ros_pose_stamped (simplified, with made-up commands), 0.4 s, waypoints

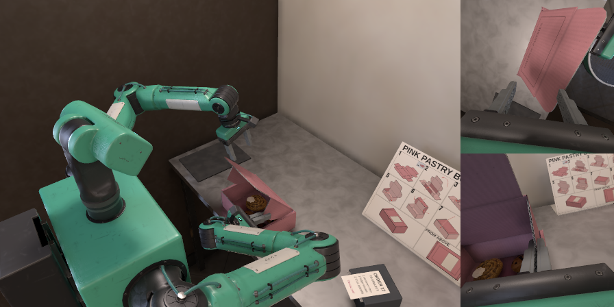R 533 86 121, 98 -5 -18, -5 -100 -2, 2. L 553 247 293, 21 -4 -98, -96 -19 -20, 70. Base. Camera -17 -638 1083, 41 68 -61, 83 -55 -7
right_pose: {position: {x: 0.5335, y: 0.0861, z: 0.1210}, orientation: {x: 0.767, y: -0.026, z: 0.641, w: 0.011}}
right_gripper: {position: 0.0021}
left_pose: {position: {x: 0.5531, y: 0.2470, z: 0.2929}, orientation: {x: -0.765, y: 0.635, z: -0.094, w: 0.054}}
left_gripper: {position: 0.0699}
base: {forward: 0.0000, left: 0.0000, turn_left: 0.000}

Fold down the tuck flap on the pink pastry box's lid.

right_pose: {position: {x: 0.5338, y: 0.0861, z: 0.1208}, orientation: {x: 0.767, y: -0.027, z: 0.642, w: 0.012}}
right_gripper: {position: 0.0004}
left_pose: {position: {x: 0.5637, y: 0.2031, z: 0.2790}, orientation: {x: -0.697, y: 0.716, z: -0.027, w: 0.034}}
